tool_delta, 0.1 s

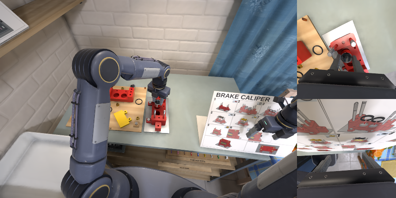R 493 540 239, 0 100 0, 100 0 -8, 100. L 52 588 469, 0 100 0, 83 0 -55, 37. Base. Head 12 50. Camera 1502, 0 77 64, 100 0 0

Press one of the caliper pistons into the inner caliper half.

R501499499 L500499500500500500464 B500500500
